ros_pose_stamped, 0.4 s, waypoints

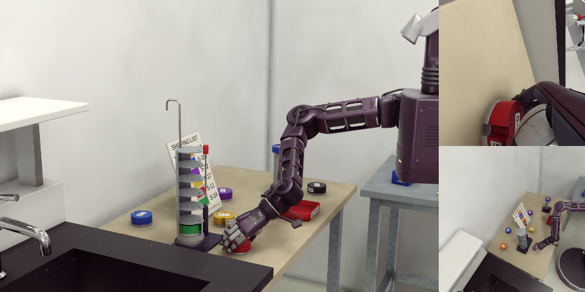R 537 27 21, 46 -34 -82, 59 80 1, 81, tips 12 -11 103, 17 86 105, 3 90 105, -11 90 102, -23 85 87. Base. Camera 391 1507 678, 13 -96 -24, -99 -14 0
pose: {position: {x: 0.5366, y: 0.0268, z: 0.0206}, orientation: {x: 0.299, y: 0.906, z: -0.091, w: 0.286}}
gripper: {position: 0.0806}
thumb: {thumb_x: 0.0123, thumb_y: -0.0107, thumb_z: 0.1031}
index: {index_x: 0.0173, index_y: 0.0861, index_z: 0.1052}
middle: {middle_x: 0.0030, middle_y: 0.0899, middle_z: 0.1054}
ring: {ring_x: -0.0105, ring_y: 0.0900, ring_z: 0.1024}
little: {little_x: -0.0232, little_y: 0.0850, little_z: 0.0873}
base: {forward: 0.0000, left: 0.0000, turn_left: 0.000}

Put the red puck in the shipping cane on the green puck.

pose: {position: {x: 0.5350, y: 0.0249, z: 0.0208}, orientation: {x: 0.005, y: 0.887, z: 0.005, w: 0.461}}
thumb: {thumb_x: 0.0123, thumb_y: -0.0108, thumb_z: 0.1034}
index: {index_x: 0.0173, index_y: 0.0883, index_z: 0.1045}
middle: {middle_x: 0.0031, middle_y: 0.0899, middle_z: 0.1054}
little: {little_x: -0.0240, little_y: 0.0877, little_z: 0.0855}
base: {forward: -0.0001, left: 0.0001, turn_left: 0.000}
